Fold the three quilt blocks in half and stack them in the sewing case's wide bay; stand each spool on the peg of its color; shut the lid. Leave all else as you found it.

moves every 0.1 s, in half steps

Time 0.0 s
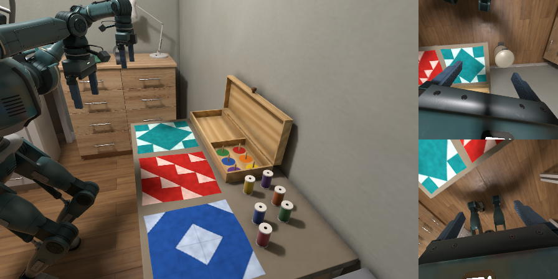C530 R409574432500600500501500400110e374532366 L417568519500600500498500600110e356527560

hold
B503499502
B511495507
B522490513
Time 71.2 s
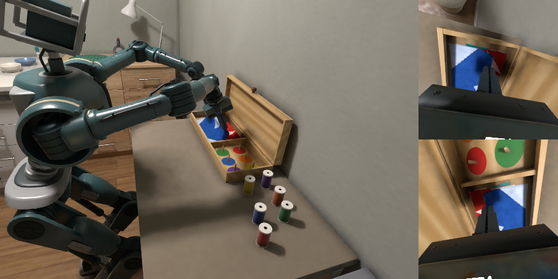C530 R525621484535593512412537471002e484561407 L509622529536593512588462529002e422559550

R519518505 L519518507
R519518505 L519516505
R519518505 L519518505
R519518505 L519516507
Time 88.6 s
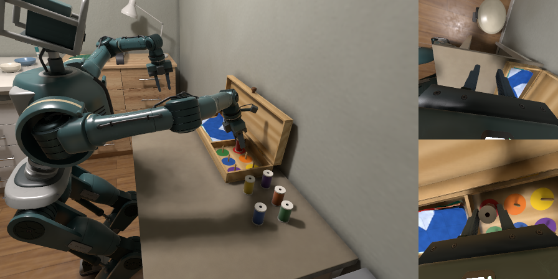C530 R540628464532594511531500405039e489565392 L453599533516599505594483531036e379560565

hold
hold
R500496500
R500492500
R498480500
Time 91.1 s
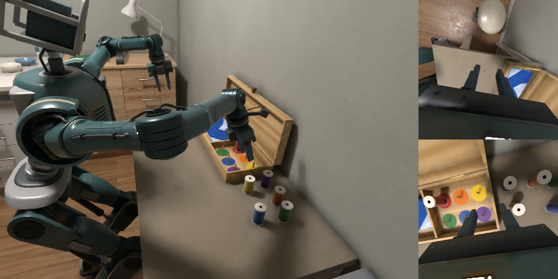C530 R540613421533594511531500405050e483558353 L453599533516599505594483531036e379560565

R505510426e477508445
R504512432500500502503
R505512440
R505512452500500500500
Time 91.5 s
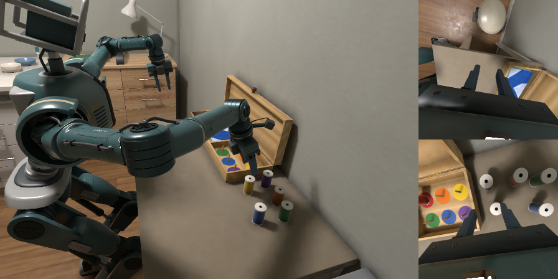C530 R541616406532594511531500405053e478560342 L453599533516599505594483531036e379560565

R503518472
R504522489
R505526497
R504528499
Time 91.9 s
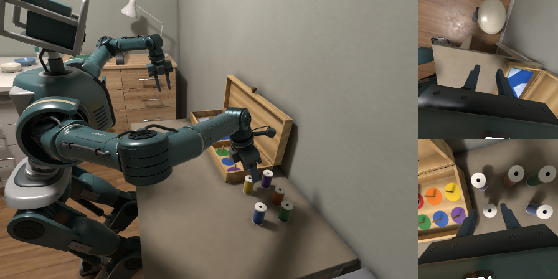C530 R542621404532594511531500405053e477563339 L453599533516599505594483531036e379560565

R502528500
R500526500
R500526500
R500526500
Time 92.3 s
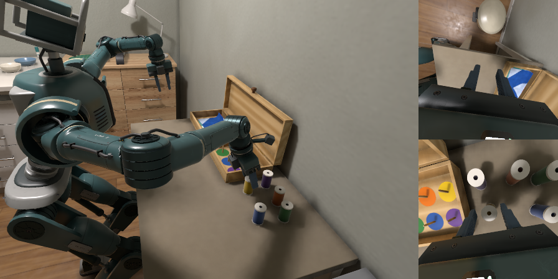C530 R542627404532594511531500405053e478565340 L453599533516599505594483531036e379560565

R502524500
R502518502
hold
hold
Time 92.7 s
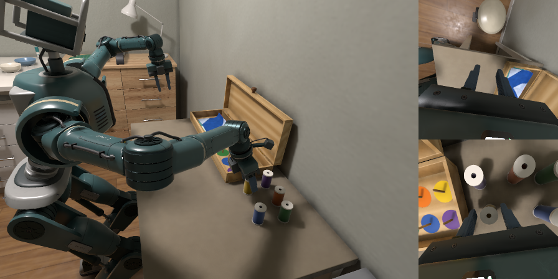C530 R542630404533594511531500405053e478566340 L453599533516599505594483531036e379560565

R500500500500500500495
hold
R500500500500500500495
R500500500500500500495
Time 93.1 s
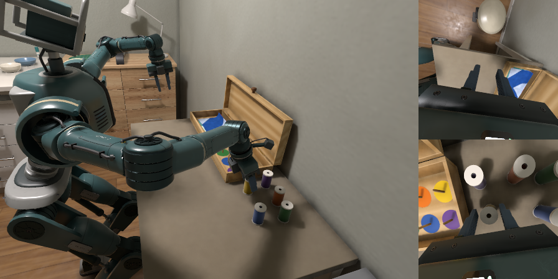C530 R542630404533594511531500405044e478566340 L453599533516599505594483531036e379560565

hold
R500500500500500500495
hold
R500500500500500500495
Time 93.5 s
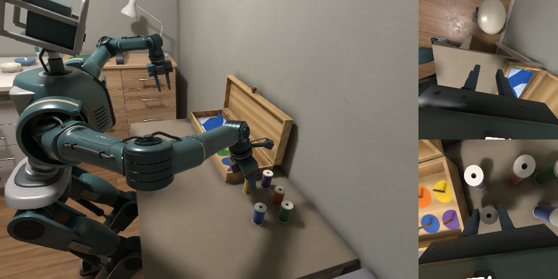C530 R542630404533594511531500405034e478566340 L453599533516599505594483531036e379560565

hold
R500500500500500500495
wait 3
R500500500500500500495
hold
R500500500500500500504
hold
hold
R500488500
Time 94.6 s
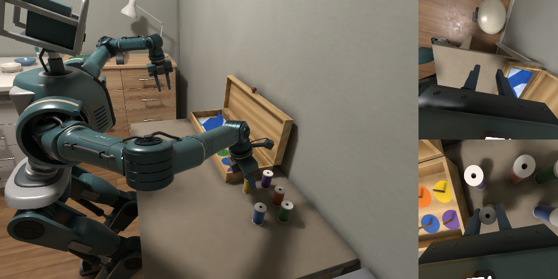C530 R542630404533594511531500405032e478566340 L453599533516599505594483531036e379560565

R500474500
R500460502
R502454502e496478501
R502450500
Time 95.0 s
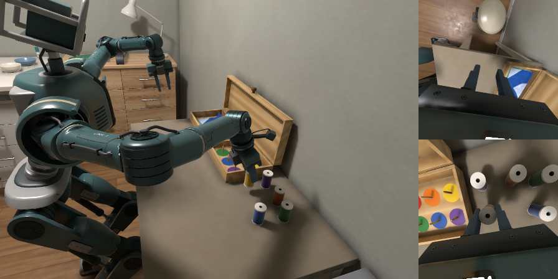C530 R542621404533594511531500405032e478563340 L453599533516599505594483531036e379560565

R500450502
R500454502
R503460507
R510470526
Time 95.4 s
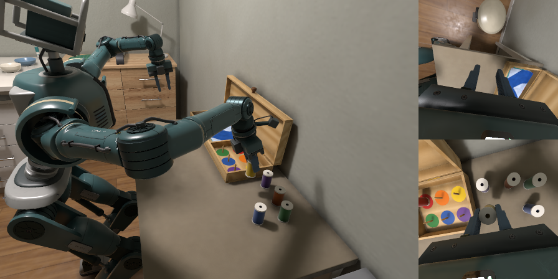C530 R543611405533594511531500405032e477560341 L453599533516599505594483531036e379560565

R514480547
R517488564
R520490571
R522498571
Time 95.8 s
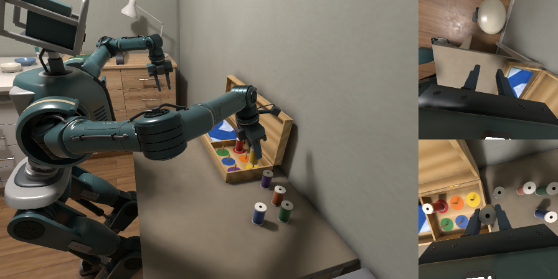C530 R546609419532594511531500405032e482558352 L453599533516599505594483531036e379560565

R521506567
R518510560e516498558
R513510553
R508512534
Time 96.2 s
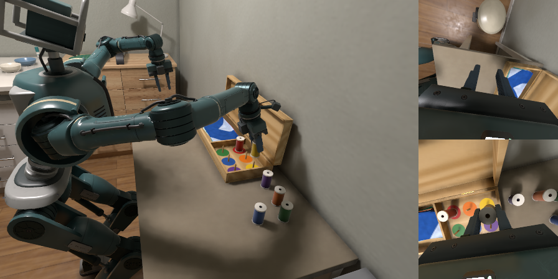C530 R550611432532594511531500405032e486558365 L453599533516599505594483531036e379560565

R505516517
R503518507
R501520504
R501518504
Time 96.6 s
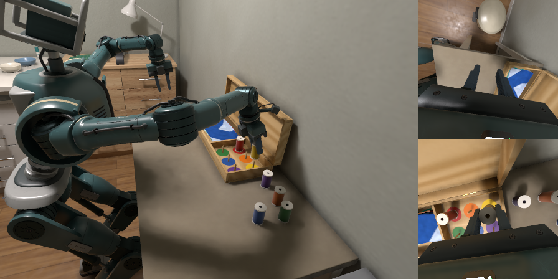C530 R550615433532594511531500405032e487559367 L453599533516599505594483531036e379560565

R501514504
hold
R500502500
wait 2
R500502500
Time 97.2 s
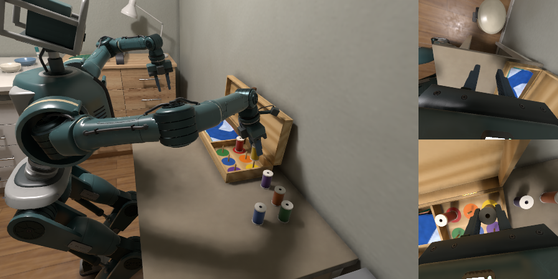C530 R551616434533594511531500405032e487560368 L453599533516599505594483531036e379560565

R500506502
R502508502
R502508500
R500508500
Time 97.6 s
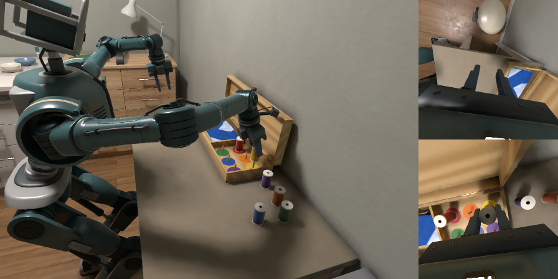C530 R551618434532594511531500405032e488561368 L453599533516599505594483531036e379560565

R500510500
R500512500
R500512500
R500512500
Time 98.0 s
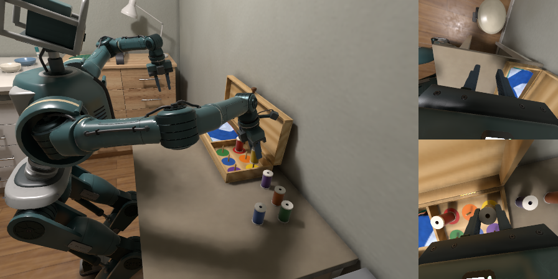C530 R551620434532594511531500405032e488562368 L453599533516599505594483531036e379560565

R500512500
R500514500
R498516500
R498516500
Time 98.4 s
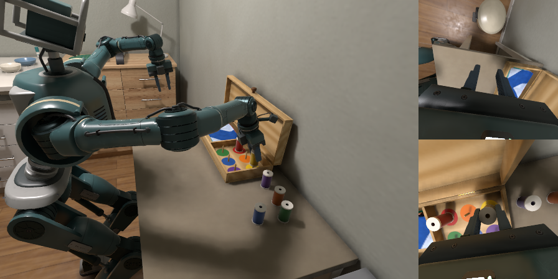C530 R551623434533594511531500405032e488563368 L453599533516599505594483531036e379560565

R500516500
R500516500
R500516500
R500512500
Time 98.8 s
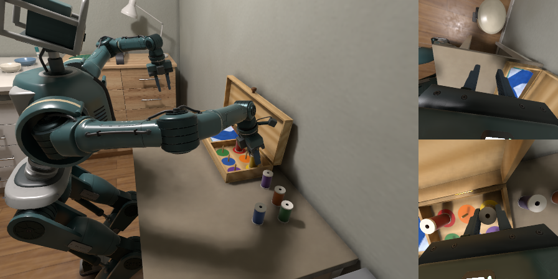C530 R551627434533594511531500405032e488565368 L453599533516599505594483531036e379560565

R500510500
hold
hold
R500502500500500500510
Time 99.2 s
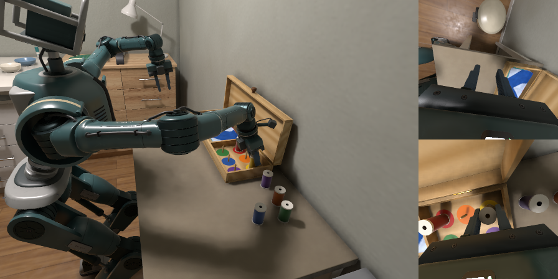C530 R551628434533594511531500405032e489565368 L453599533516599505594483531036e379560565

hold
R500502500
hold
hold
R500496500
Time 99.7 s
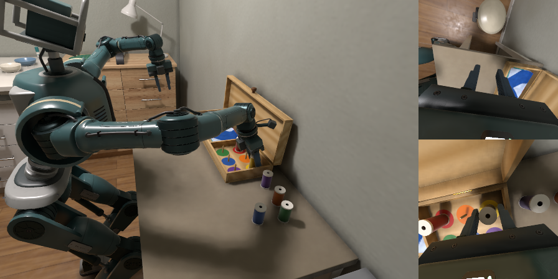C530 R551628434533594511531500405042e489566368 L453599533516599505594483531036e379560565

R500492500
R498480500
R496470497
R494460497
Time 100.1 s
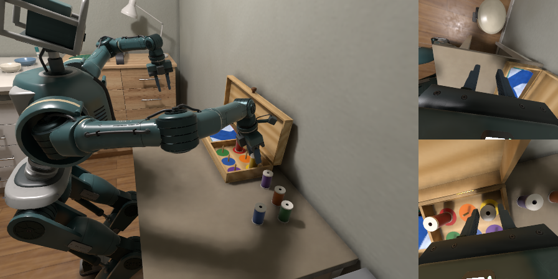C530 R550623433533594511531500405042e488564367 L453599533516599505594483531036e379560565

R494456499
R494458499
R494468499
R498482500
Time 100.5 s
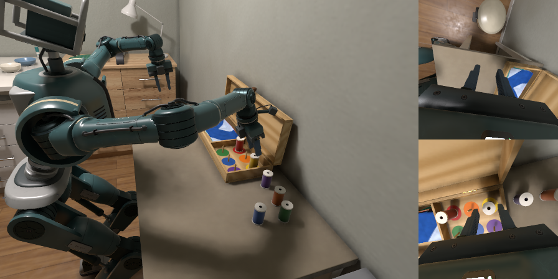C530 R549615433533594511531500405042e487560366 L453599533516599505594483531036e379560565

hold
R500500500
hold
R501500496500500500503
R506496479
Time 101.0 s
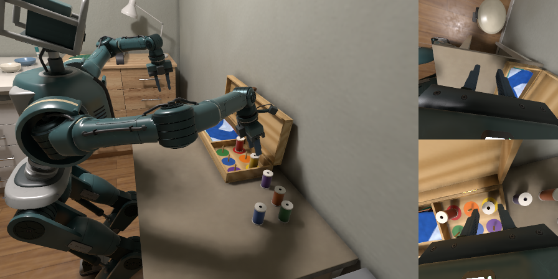C530 R549615433533594511531500405042e487560366 L453599533516599505594483531036e379560565

R511494459e492492474
R516492442
R520490433500500500505
R521490427
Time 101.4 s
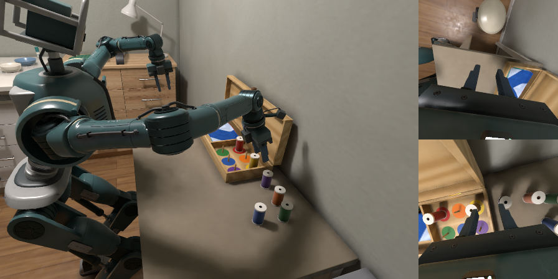C530 R553613420533594511531500405047e485559359 L453599533516599505594483531036e379560565

R523492427
R523500429
R525508431
R525512431
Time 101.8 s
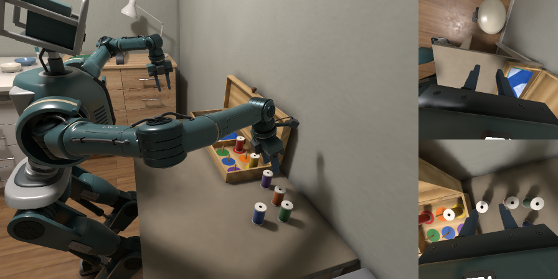C530 R558613404533594511531500405047e483561351 L453599533516599505594483531036e379560565

R524514433
R521516441
R519516453
R513520472
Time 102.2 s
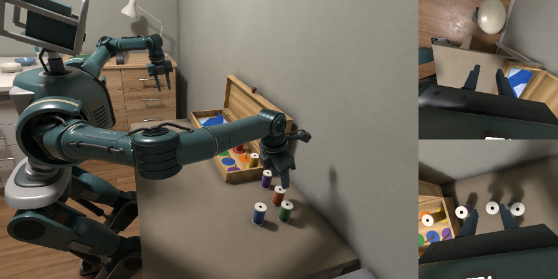C530 R562617393533594511531500405047e481564346 L453599533516599505594483531036e379560565

R508524489
R505524497
R502526498
R502528500
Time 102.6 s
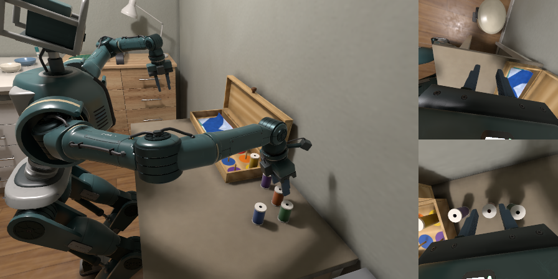C530 R563622392533594511531500405047e482567346 L453599533516599505594483531036e379560565

R502526500
R500526500
R500526500
R500522500
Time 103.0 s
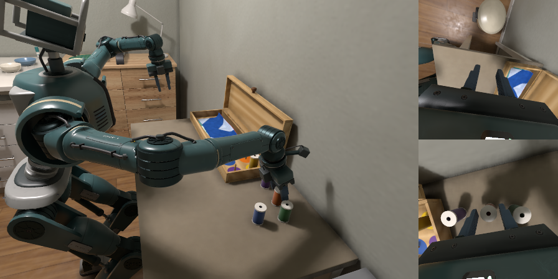C530 R563628392533594511531500405047e482569346 L453599533516599505594483531036e379560565

R500518500
hold
hold
hold
R502500500500500500495
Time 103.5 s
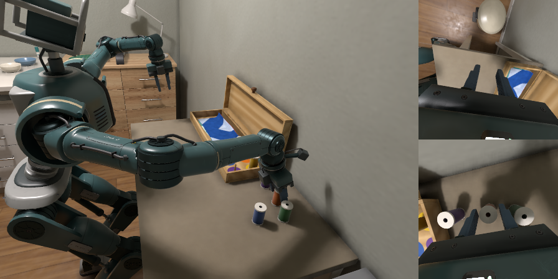C530 R563629392533594511531500405047e482570346 L453599533516599505594483531036e379560565

hold
R500500502500500502495
R498500502500500500495e502494502
Re500494500
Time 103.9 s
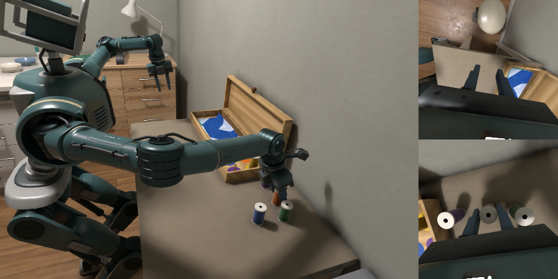C530 R563630392533594511531500405037e482570346 L453599533516599505594483531036e379560565

R500500500500500500495
hold
R500500500500500500495
hold
R500500500500500500495
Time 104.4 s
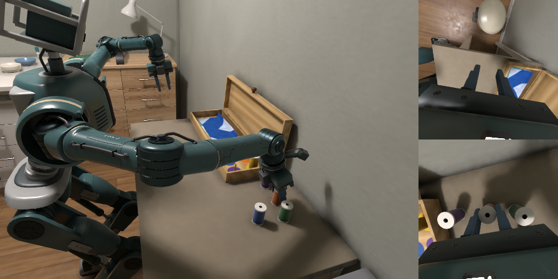C530 R563630392533594511531500405032e482569346 L453599533516599505594483531036e379560565

R500500500500500500504
hold
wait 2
R500486500
R500468500
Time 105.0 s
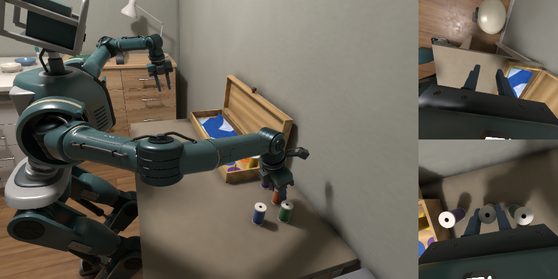C530 R563628392533594511531500405032e482569346 L453599533516599505594483531036e379560565

R500454502
R500448500
R502444502
R502442502
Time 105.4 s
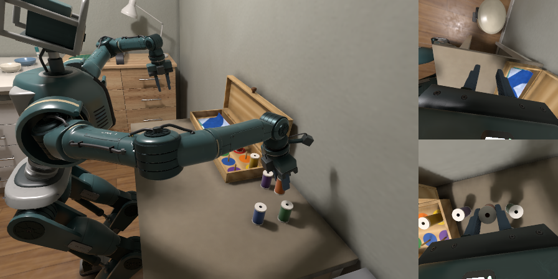C530 R563616393533594511531500405032e482565347 L453599533516599505594483531036e379560565

R499448504
R499456506
R491470529
R482482556
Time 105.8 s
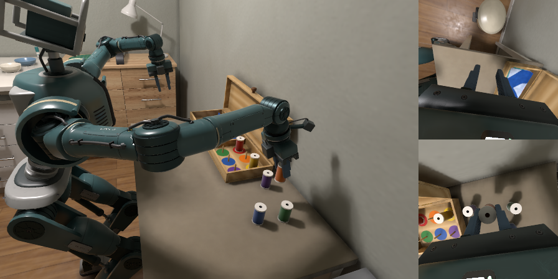C530 R562608397533594511531500405032e482562348 L453599533516599505594483531036e379560565

R476490579e508480532
R471492592
R471492596
R471494592
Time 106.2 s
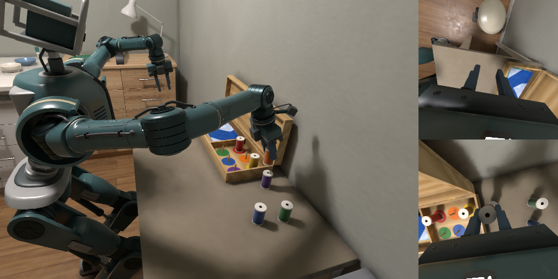C530 R556606416533594511531500405032e484558356 L453599533516599505594483531036e379560565

R473498583
R474502575
R477504571
R477504571
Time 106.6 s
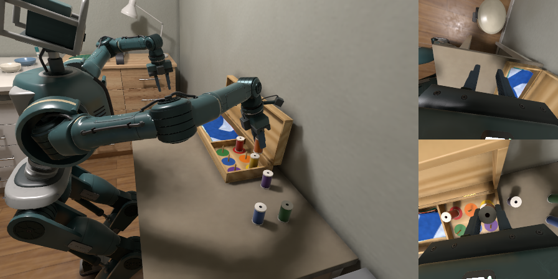C530 R551607432532594510531500405032e486557366 L453599533516599505594483531036e379560565

R478504567
R481504562e502492543
R485506552
R486506544
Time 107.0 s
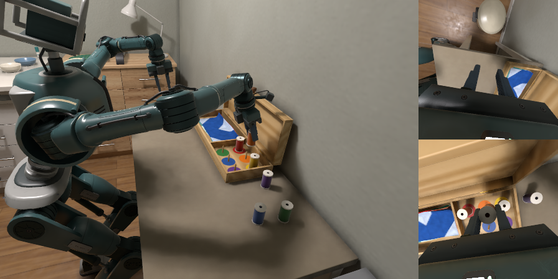C530 R547608445532594510531500405032e487556376 L453599533516599505594483531036e379560565

R491514529
R495520515
R497528506
R497530506
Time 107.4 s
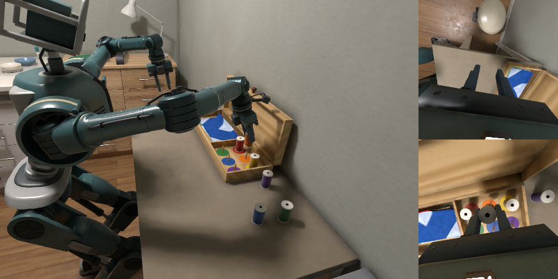C530 R546612448532594511531500405032e488557379 L453599533516599505594483531036e379560565

R497528504
R499522504
R500512502
hold
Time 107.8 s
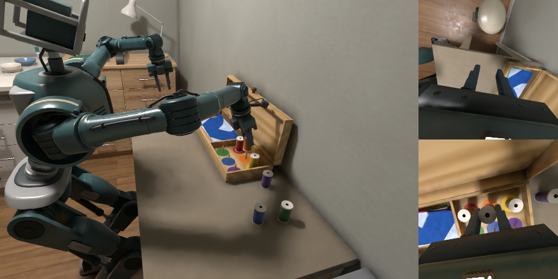C530 R545616449532594511531500405032e488559379 L453599533516599505594483531036e379560565

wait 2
R500502500
R500504500
R500508500
R500508500
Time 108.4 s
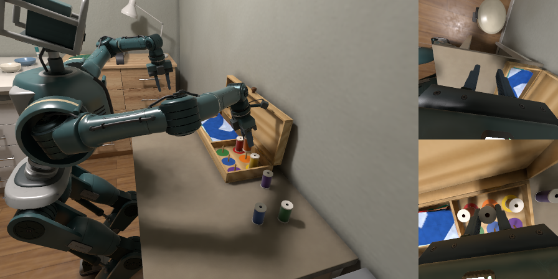C530 R545617449532594511531500405032e488560379 L453599533516599505594483531036e379560565

R500510500
R500510500
R500510500
R500512500
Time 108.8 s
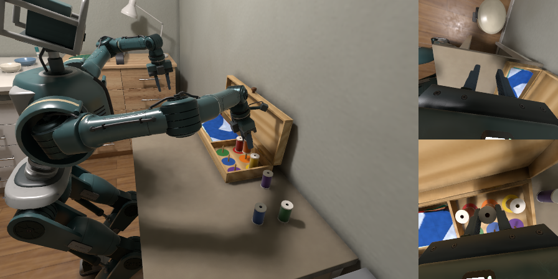C530 R545620449532594511531500405032e489561379 L453599533516599505594483531036e379560565

R500512500
R500514500
R500514500
R500516500
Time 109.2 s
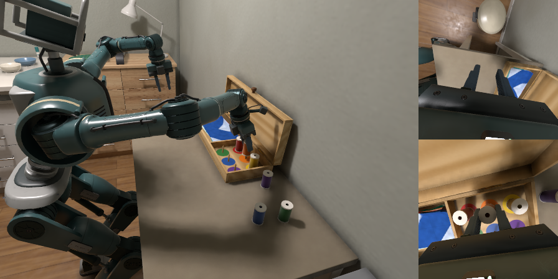C530 R545622449532594511531500405032e489562379 L453599533516599505594483531036e379560565

R500516500
R500516500
R500516500
R500516500
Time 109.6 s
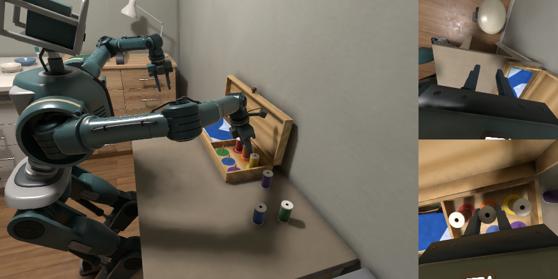C530 R545626449532594511531500405032e489564379 L453599533516599505594483531036e379560565

R500514500
R500510500
hold
R500504500
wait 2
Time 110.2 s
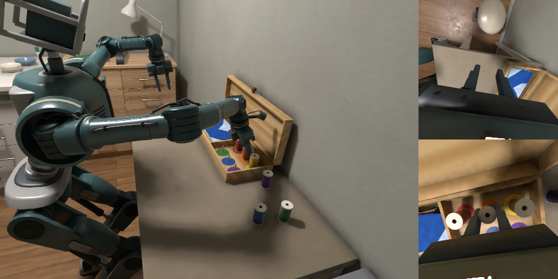C530 R545628449533594511531500405032e489565379 L453599533516599505594483531036e379560565

R500504500500500500511
hold
hold
hold
R500498500
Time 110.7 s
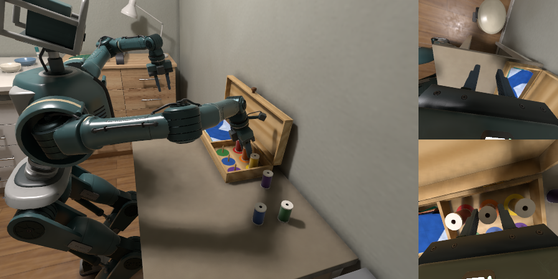C530 R545628449533594511531500405043e490565379 L453599533516599505594483531036e379560565

R500496500
R498486500
R496474499
R496464499
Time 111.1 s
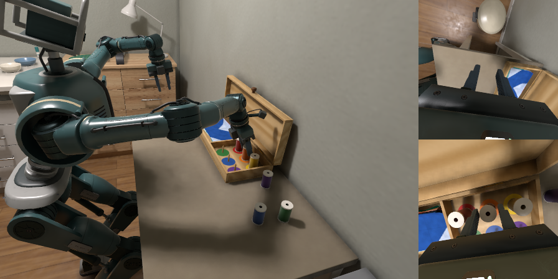C530 R545625449533594511531500405043e489563379 L453599533516599505594483531036e379560565

R494458499
R494456499
R494462497
R496474497
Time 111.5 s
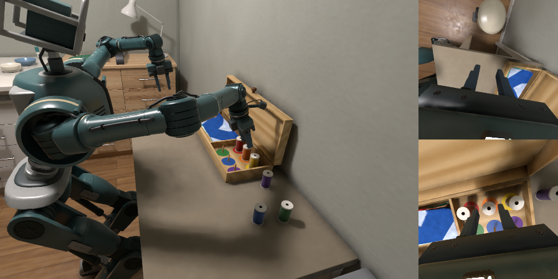C530 R544617449533594511531500405043e488559378 L453599533516599505594483531036e379560565

hold
hold
hold
hold
R505498483
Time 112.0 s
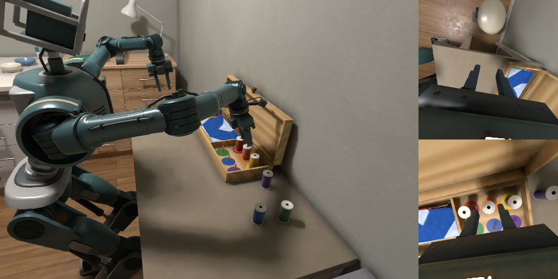C530 R543615448533594511531500405043e488559377 L453599533516599505594483531036e379560565

R509496463500502500504
R513494448500504500500e495492462
R515494440500504500503e492492456
R517494430500504500500e491494450
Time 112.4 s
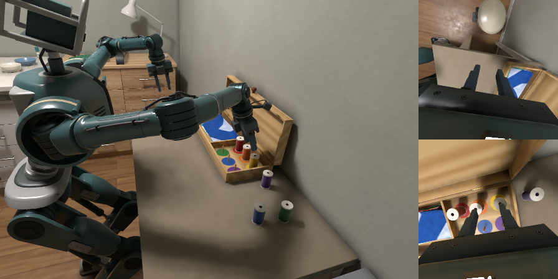C530 R546614438533594510529500404048e487558370 L453599533516599505594483531036e379560565

R518494422500506500500e491500448
R520492420500506500500
R520494420500506500504
R520494422
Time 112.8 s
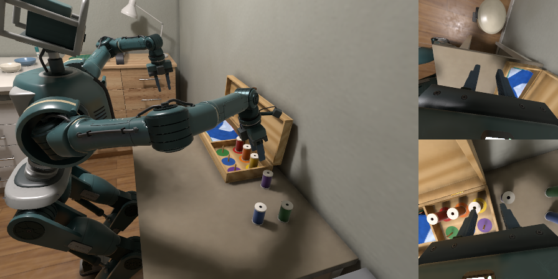C530 R550613421533594509525500403052e485558358 L453599533516599505594483531036e379560565

R520496424500504502500
R521500427498506502500
R521504429498506500500
R521506427500506500500
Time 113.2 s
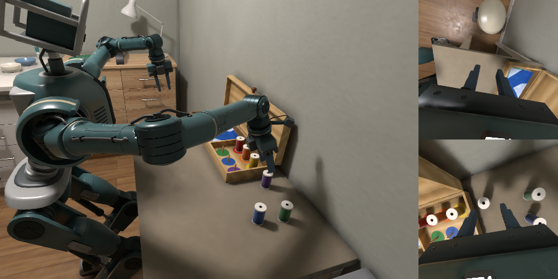C530 R555613406533594507522500402052e482560350 L453599533516599505594483531036e379560565

R522506423500506500500
R522508423500506500500e487504471
R521510427500506500500
R520508433500506500500
